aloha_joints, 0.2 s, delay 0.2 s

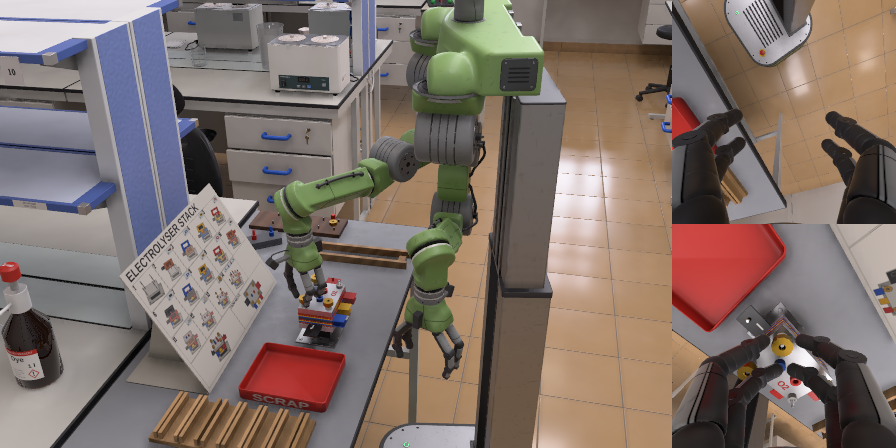R joints -45 -10 83 21 43 -123 138, 388 109 122, -5 -5 -100, 63 -78 0, 28, tips 19 -23 148, 18 21 147, -18 11 143, -18 -10 144. L joints 78 -63 52 121 55 -142 -56, 114 348 131, 0 0 -100, -83 56 0, 93, tips 18 54 147, 18 -54 147, -18 -55 146, -18 55 147. Torso joints 824. Base. Camera 180 1517 1076, 8 -88 -48, -100 -8 -4
[1.356, -1.102, 0.914, 2.107, 0.967, -2.478, -0.981, 0.73, 0.018, 0.054, 0.147, 0.018, -0.054, 0.147, -0.018, -0.055, 0.146, -0.018, 0.055, 0.147, -0.781, -0.170, 1.455, 0.374, 0.745, -2.142, 2.415, 0.22, 0.019, -0.023, 0.148, 0.018, 0.021, 0.147, -0.018, 0.011, 0.143, -0.018, -0.010, 0.144, 0.824, 0.000, 0.000, 0.000]

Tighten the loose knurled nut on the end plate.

[1.355, -1.102, 0.913, 2.106, 0.967, -2.477, -0.980, 0.74, 0.018, 0.054, 0.147, 0.018, -0.055, 0.147, -0.018, -0.055, 0.146, -0.018, 0.055, 0.146, -0.794, -0.165, 1.348, 0.533, 0.721, -2.195, 1.497, 0.21, 0.019, -0.022, 0.147, 0.018, 0.021, 0.147, -0.018, 0.020, 0.146, -0.018, -0.019, 0.146, 0.825, 0.000, 0.000, 0.000]
